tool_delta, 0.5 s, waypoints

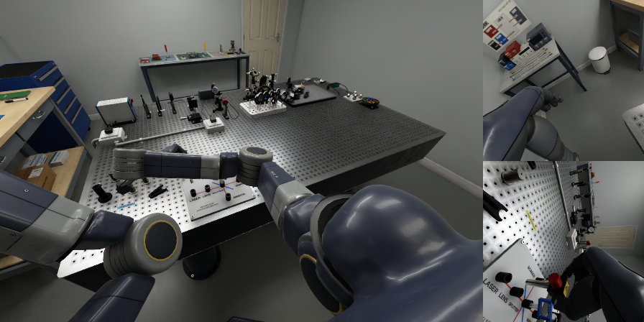R -195 443 452, 57 77 28, -43 -1 90, 13, tips 16 27 124, 15 65 125, 7 45 63, -10 43 56, -22 42 51. L -436 273 78, 2 100 7, 86 -5 50, 96, tips 15 12 123, 21 -106 124, 4 -106 125, -13 -107 122, -28 -104 102. Base. Head -36 42. Camera 606, 0 67 74, 100 0 0

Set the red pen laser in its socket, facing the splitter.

R532497526503500503487t501516496i502485495m500499501r500500500l500500500 L500501500500500500500 B500500500
